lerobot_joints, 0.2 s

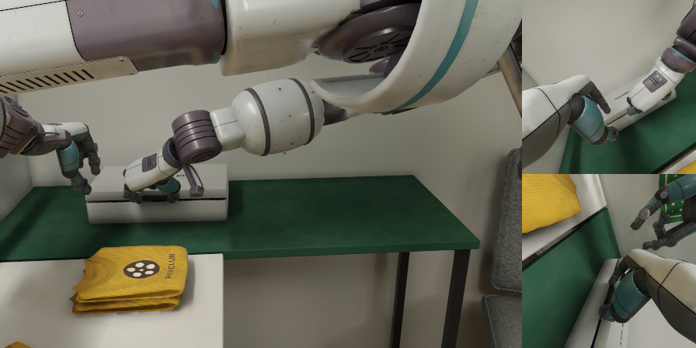R joints 84 6 -96 89 13 -62 22, 716 253 72, 61 -27 -75, 41 91 0, 35, tips 20 21 153, 21 95 155, 9 56 79. L joints 78 78 -82 100 126 -18 -43, 690 391 155, 24 -32 -92, -80 48 -37, 20, tips 21 -29 154, 22 -87 155, 9 -54 93. Torso joints 516. Base. Camera -345 500 519, 84 -41 -35, -44 -90 -1
{"right_j1.pos": 83.8, "right_j2.pos": 6.4, "right_j3.pos": -95.5, "right_j4.pos": 88.6, "right_j5.pos": 13.5, "right_j6.pos": -61.6, "right_j7.pos": 22.5, "right_grip.pos": 29, "right_thumb_x.pos": 20.1, "right_thumb_y.pos": 20.7, "right_thumb_z.pos": 153.1, "right_index_x.pos": 21.2, "right_index_y.pos": 95.2, "right_index_z.pos": 154.6, "right_middle_x.pos": 8.9, "right_middle_y.pos": 56.1, "right_middle_z.pos": 78.9, "left_j1.pos": 78.3, "left_j2.pos": 77.6, "left_j3.pos": -81.9, "left_j4.pos": 100.4, "left_j5.pos": 126.3, "left_j6.pos": -17.8, "left_j7.pos": -43.3, "left_grip.pos": 17, "left_thumb_x.pos": 21.4, "left_thumb_y.pos": -29.5, "left_thumb_z.pos": 153.5, "left_index_x.pos": 22.5, "left_index_y.pos": -86.6, "left_index_z.pos": 154.8, "left_middle_x.pos": 8.8, "left_middle_y.pos": -54.0, "left_middle_z.pos": 92.8, "t1.pos": 516.1, "forward.pos": 0.0, "left.pos": 0.0, "turn_left.pos": 0.0}

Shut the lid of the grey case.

{"right_j1.pos": 83.7, "right_j2.pos": 6.5, "right_j3.pos": -95.7, "right_j4.pos": 88.2, "right_j5.pos": 13.5, "right_j6.pos": -61.0, "right_j7.pos": 22.2, "right_grip.pos": 17, "right_thumb_x.pos": 21.1, "right_thumb_y.pos": 36.2, "right_thumb_z.pos": 151.1, "right_index_x.pos": 23.7, "right_index_y.pos": 78.0, "right_index_z.pos": 151.5, "right_middle_x.pos": 8.9, "right_middle_y.pos": 56.2, "right_middle_z.pos": 79.0, "left_j1.pos": 78.4, "left_j2.pos": 77.6, "left_j3.pos": -81.9, "left_j4.pos": 100.5, "left_j5.pos": 126.2, "left_j6.pos": -17.8, "left_j7.pos": -43.1, "left_grip.pos": 17, "left_thumb_x.pos": 21.6, "left_thumb_y.pos": -29.8, "left_thumb_z.pos": 153.6, "left_index_x.pos": 22.8, "left_index_y.pos": -86.3, "left_index_z.pos": 154.8, "left_middle_x.pos": 8.8, "left_middle_y.pos": -54.3, "left_middle_z.pos": 92.4, "t1.pos": 515.7, "forward.pos": -0.1, "left.pos": 0.1, "turn_left.pos": 0.0}
